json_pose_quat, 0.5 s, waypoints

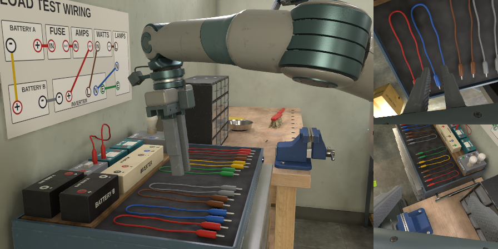R 391 -315 428, 33 55 -76, 86 -51 0, 128. L 572 395 105, -13 2 -99, -15 -99 0, 21. Base. Camera 362 1097 344, 26 -94 -20, -96 -27 -1
{"right": {"position": [0.391, -0.315, 0.428], "rotation": [0.170, -0.816, -0.465, -0.298], "gripper": 0.128}, "left": {"position": [0.572, 0.395, 0.105], "rotation": [0.006, -0.995, 0.076, 0.068], "gripper": 0.021}, "base": [0.000, 0.000, 0.000]}

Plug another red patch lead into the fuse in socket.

{"right": {"position": [0.391, -0.314, 0.428]}, "left": {"position": [0.499, 0.442, 0.057], "rotation": [0.014, -0.966, 0.042, 0.254]}}
